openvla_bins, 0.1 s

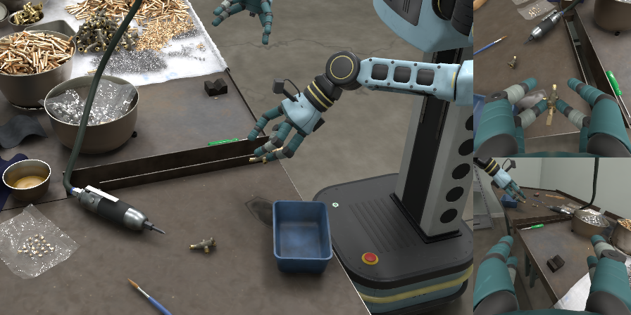R 13 -323 1665, -35 76 -55, -93 -36 10, 112, tips 19 -66 131, 19 66 131, -19 66 131, -19 -66 131. L 53 -19 1344, -70 66 27, -17 -53 83, 44, tips 19 30 131, 19 -30 131, -19 -13 128, -19 13 127. Camera 919, 1 -79 -61

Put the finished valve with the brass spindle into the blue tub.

128 128 128 128 128 128 255 128 128 128 128 128 128 128 128 128 128 128 128 136 140 115 127 131 128 101 128 128 128 128 128 128 128 128 128 128 128 128
